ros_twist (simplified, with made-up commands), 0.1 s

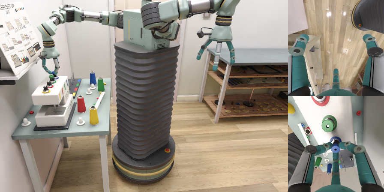R 575 -195 254, 0 0 -100, 17 -99 0, 19, tips 0 -18 146, 15 8 146, -16 8 147. L 164 587 440, 0 0 -100, 0 -100 0, 142, tips 0 82 147, 71 -41 147, -71 -41 147. Base. Camera 956 997 698, -61 -65 -46, -74 67 3

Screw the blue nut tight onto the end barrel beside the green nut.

right_twist: {linear: {x: 0.000, y: 0.000, z: 0.000}, angular: {x: 0.00, y: 0.01, z: 0.60}}
right_gripper: {position: 0.006}
right_thumb: {thumb_x: 0.000, thumb_y: -0.031, thumb_z: 0.010}
right_index: {index_x: 0.036, index_y: 0.020, index_z: 0.015}
right_middle: {middle_x: -0.036, middle_y: 0.025, middle_z: 0.015}
left_twist: {linear: {x: 0.000, y: 0.000, z: 0.000}, angular: {x: 0.00, y: 0.00, z: 0.00}}
left_gripper: {position: 0.142}
left_thumb: {thumb_x: 0.000, thumb_y: 0.000, thumb_z: 0.000}
left_index: {index_x: 0.000, index_y: 0.000, index_z: 0.000}
left_middle: {middle_x: 0.000, middle_y: 0.000, middle_z: 0.000}
cmd_vel: {linear: {x: 0.000, y: 0.000}, angular: {z: 0.00}}
